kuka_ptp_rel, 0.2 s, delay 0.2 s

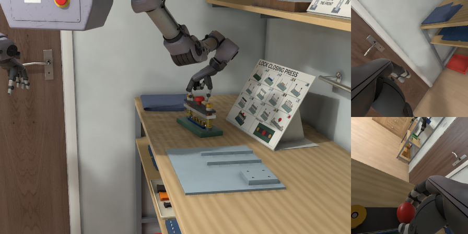R joints 38 18 57 51 -102 -96, 546 -339 130, 0 0 -100, -3 100 0, 39, tips 15 23 124, 23 78 126, 5 76 125, -11 40 66, -27 38 60. L joints -34 33 137 11 -63 26, 321 340 175, 0 0 -100, -100 0 0, 96, tips 15 12 123, 26 -105 124, 5 -106 125, -16 -106 122, -40 -102 103. Torso joints 605. Base. Camera -1368 -649 589, 94 20 -27, 21 -98 1

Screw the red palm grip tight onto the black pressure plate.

R: PTP_REL {A1 -8.05, A2 -0.16, A3 11.50, A4 -6.88, A5 10.87, A6 22.84}
R: GRIP(20.2)
R: SET_thumb({thumb_x 0.5, thumb_y 12.3, thumb_z -2.5})
R: SET_index({index_x -1.0, index_y -5.3, index_z -0.6})
R: SET_middle({middle_x 0.0, middle_y -5.7, middle_z -1.5})
R: SET_ring({ring_x 0.2, ring_y 0.0, ring_z -2.7})
R: SET_little({little_x 0.2, little_y 0.0, little_z -2.7})
L: PTP_REL {A1 0.07, A2 -0.03, A3 -0.02, A4 0.02, A5 -0.04, A6 -0.05}
